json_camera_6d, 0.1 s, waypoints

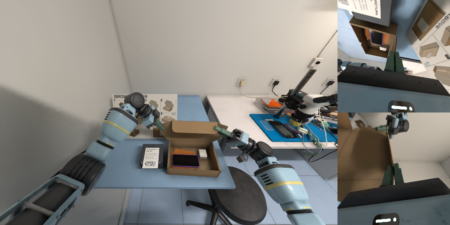R 234 81 557, -87 -46 19, 2 -41 -91, 7. L -36 82 616, 57 64 52, 1 -63 77, 2. Base. Camera 1381, 0 -78 -63
{"right": {"position": [0.234, 0.081, 0.557], "rotation": [-0.500, 0.784, -0.367, 0.019, -0.414, -0.910], "gripper": 0.007}, "left": {"position": [-0.036, 0.082, 0.616], "rotation": [-0.824, 0.433, 0.366, 0.011, -0.633, 0.774], "gripper": 0.002}, "base": [0.000, 0.000, 0.000]}

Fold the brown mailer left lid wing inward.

{"right": {"position": [0.234, 0.087, 0.574], "rotation": [-0.502, 0.862, -0.073, 0.017, -0.075, -0.997], "gripper": 0.008}, "left": {"position": [-0.036, 0.082, 0.616], "rotation": [-0.821, 0.434, 0.371, 0.010, -0.639, 0.769], "gripper": 0.001}, "base": [0.000, 0.000, 0.000]}
